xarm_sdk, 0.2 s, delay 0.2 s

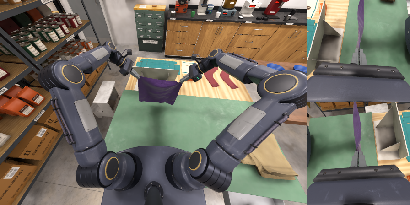R 554 -188 1113, 6 63 -77, 99 -11 -1, 2. L 585 106 1120, -7 -64 -77, -99 11 0, 2. Base. Head 0 55. Camera 46 -1 1589, 57 0 -82, 0 -100 0
right.set_servo_cartesian([553.6, -187.7, 1112.8, -179.6, -39.5, 83.5])
right.set_gripper_position(14)
left.set_servo_cartesian([584.8, 106.1, 1119.7, -179.8, -39.8, -96.2])
left.set_gripper_position(14)
base.move(0.0, 0.0, 0.0)
head.move(0.0, 55.0)

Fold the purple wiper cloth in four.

right.set_servo_cartesian([553.4, -187.8, 1112.9, -179.5, -39.5, 83.5])
right.set_gripper_position(31)
left.set_servo_cartesian([584.8, 106.2, 1119.8, -179.8, -39.9, -96.1])
left.set_gripper_position(0)
